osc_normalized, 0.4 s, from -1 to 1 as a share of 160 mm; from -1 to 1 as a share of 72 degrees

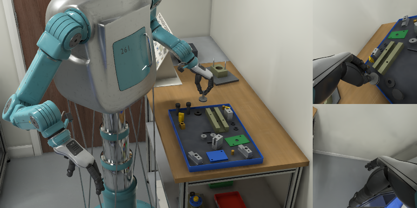R 287 -482 1093, 0 0 -100, 100 0 0, 96, tips 15 -12 123, 21 106 124, 4 106 125. L 239 359 972, 0 0 -100, -88 -48 0, 3, tips 15 -38 124, 24 -55 125, 7 -55 126. Base. Camera 949 -1106 1888, -47 71 -52, 84 55 -1

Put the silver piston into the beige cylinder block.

[0.000, 0.000, 0.000, 0.000, 0.000, 0.000, -1.00, 0.000, 0.000, 0.000, 0.000, 0.000, 0.000, 0.000, 0.000, 0.000, -0.165, 0.627, 0.056, 0.000, -0.002, 0.146, 1.00, 0.000, 0.000, 0.000, 0.000, 0.000, 0.000, 0.000, 0.000, 0.000, 0.000, 0.000, 0.000]
